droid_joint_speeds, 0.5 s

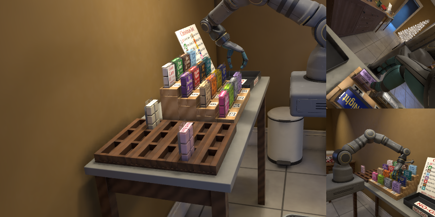R joints -3 50 -41 80 10 90 142, 395 -212 932, 1 -1 -100, -100 -2 -1, 34, tips 12 16 105, 18 62 105, 4 63 105. Torso joints 572. Base. Camera 177 1244 1259, 35 -88 -32, -94 -34 -10

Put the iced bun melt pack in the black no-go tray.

[-0.62, -0.45, 0.03, 0.55, -0.38, -0.29, -0.15, 0.58, 0.000, 0.000, 0.000, 0.000, 0.000, 0.000, 0.000, 0.000, 0.000, 0.000, 0.000, 0.000, 0.000]
